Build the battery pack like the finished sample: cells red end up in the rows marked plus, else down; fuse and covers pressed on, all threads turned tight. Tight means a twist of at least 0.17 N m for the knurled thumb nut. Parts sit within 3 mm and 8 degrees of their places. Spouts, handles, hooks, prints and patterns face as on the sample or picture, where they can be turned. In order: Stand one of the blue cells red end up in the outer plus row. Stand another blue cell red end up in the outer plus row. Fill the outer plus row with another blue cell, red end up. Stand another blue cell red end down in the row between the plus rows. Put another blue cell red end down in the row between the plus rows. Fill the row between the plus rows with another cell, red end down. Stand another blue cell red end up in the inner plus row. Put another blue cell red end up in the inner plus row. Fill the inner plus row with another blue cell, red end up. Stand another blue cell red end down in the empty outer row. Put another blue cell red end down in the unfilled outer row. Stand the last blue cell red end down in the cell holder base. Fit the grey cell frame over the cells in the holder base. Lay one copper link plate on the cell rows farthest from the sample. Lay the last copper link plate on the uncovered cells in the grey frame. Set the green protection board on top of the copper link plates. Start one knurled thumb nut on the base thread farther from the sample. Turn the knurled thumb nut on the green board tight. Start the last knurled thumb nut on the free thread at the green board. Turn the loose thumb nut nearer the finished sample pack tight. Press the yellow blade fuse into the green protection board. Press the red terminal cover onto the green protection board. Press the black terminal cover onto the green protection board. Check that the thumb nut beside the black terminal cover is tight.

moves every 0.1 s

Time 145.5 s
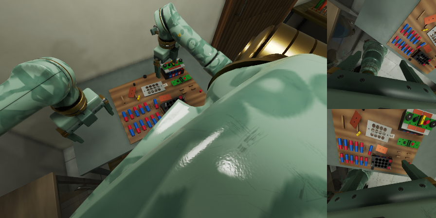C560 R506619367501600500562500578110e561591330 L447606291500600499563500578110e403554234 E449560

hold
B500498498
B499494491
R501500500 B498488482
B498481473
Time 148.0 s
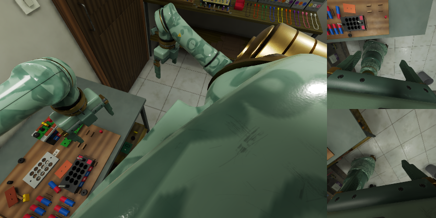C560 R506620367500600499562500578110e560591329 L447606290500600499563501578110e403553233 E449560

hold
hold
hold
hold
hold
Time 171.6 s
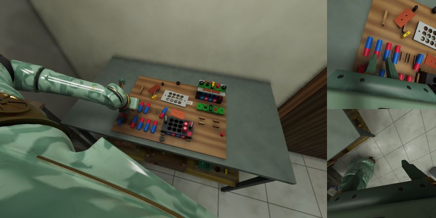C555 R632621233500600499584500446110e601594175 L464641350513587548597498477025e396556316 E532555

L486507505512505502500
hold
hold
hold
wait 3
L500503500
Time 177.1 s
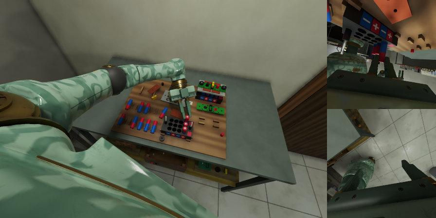C555 R632621233500600499584500446110e601594175 L527630326521556420597500526017e461577329 E532555

L500505499
L500505500
L499505500
L499505500
L500505500
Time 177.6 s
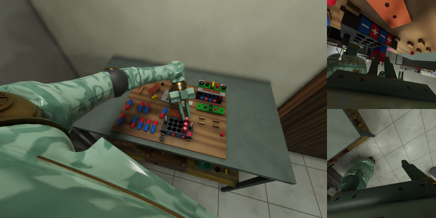C555 R632621233500600499584500446110e601594175 L527634326522556420597500526017e462578328 E532555

L500505500
L500505500
L500503500
hold
hold
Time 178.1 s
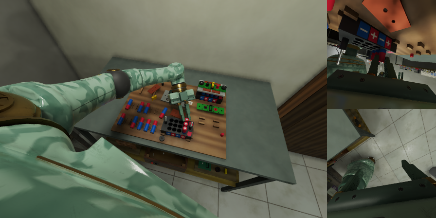C555 R632621233500600499584500446110e601594175 L528636326521556420597500526017e464579327 E532555

L499500500500500500510
L499500500500500500505
hold
hold
hold
hold
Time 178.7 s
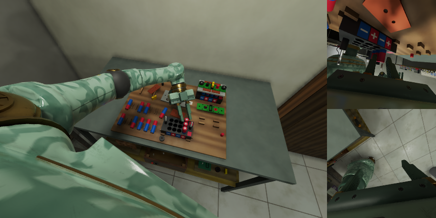C555 R632621233500600499584500446110e601594175 L527636326521556420597500526027e464579327 E532555

hold
hold
L500498501
L499493504
L496490508501502500500
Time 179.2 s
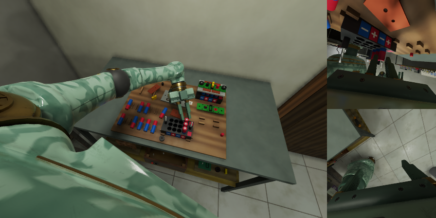C555 R632621233500600499584500446110e601594175 L527634328521556420597500526022e464578328 E532555

L489494514505508499500
L482500519509516499500
L477504523511521499500
L475507525512523499503
L474508525513524499500
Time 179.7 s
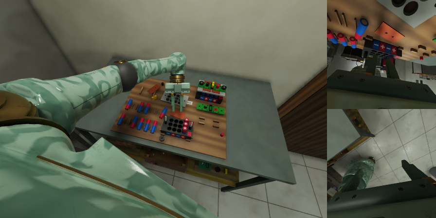C555 R632621233500600499584500446110e601594175 L516635339498569428600496493025e470573329 E532555

L473509525514525499500
L473510526514525499500
L477511524512522499500
L484512517509516500500
L491510509506510500500
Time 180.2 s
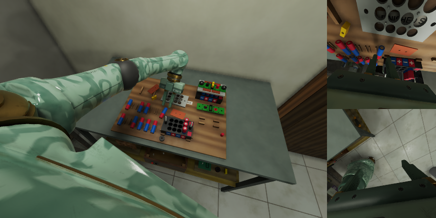C555 R632621233500600499584500446110e601594175 L505641351475582449590499456025e472571330 E532555

L496505503
L499502501501501500500
hold
L500499499
hold
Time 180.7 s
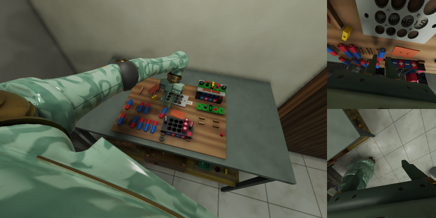C555 R632621233500600499584500446110e601594175 L504642351474583451589500454025e471572330 E532555

hold
hold
L499503500
L499507499
L500511498
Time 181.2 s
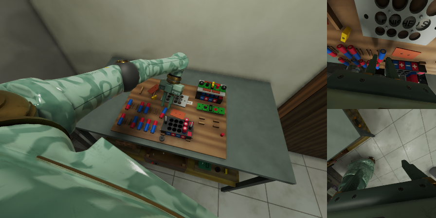C555 R632621233500600499584500446110e601594175 L504644351474583451589500454025e472572329 E532555

L500514498
L499512499
L499508499
hold
L500501500500499500475
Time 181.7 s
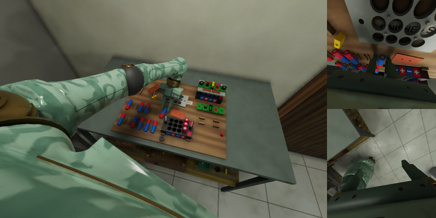C555 R632621233500600499584500446110e601594175 L504649351474583451589500454025e476574327 E532555

hold
hold
hold
L500498500
L500490499501501499500
